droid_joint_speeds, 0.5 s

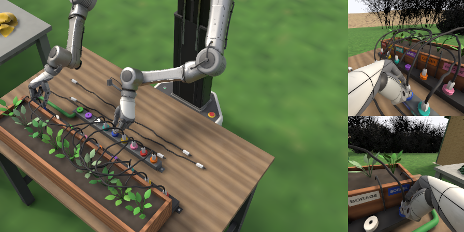R joints 38 27 -56 62 -2 -42 118, 795 -205 69, 37 37 -85, 77 -64 6, 1, tips 17 39 133, 19 62 135, 7 49 67, -11 47 60. L joints 42 31 -78 84 2 -76 153, 693 151 71, 45 -26 -85, -50 -86 -1, 0, tips 17 -40 133, 17 -64 135, 7 -49 67, -12 -47 60. Torso joints 867. Base. Camera 1334 932 1340, -52 -38 -77, -61 79 2

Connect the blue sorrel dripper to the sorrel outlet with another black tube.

[0.01, 0.07, -0.01, 0.16, 0.08, -0.08, -0.03, 0.97, -0.011, -0.044, 0.015, -0.008, 0.043, 0.018, 0.000, 0.000, 0.000, 0.000, 0.000, 0.000, 0.00, 0.03, 0.02, 0.09, 0.00, -0.05, -0.01, 0.98, -0.009, 0.055, 0.019, -0.011, -0.058, 0.023, 0.000, 0.000, 0.000, 0.000, 0.000, 0.000, 0.000, 0.000, 0.000, 0.000]
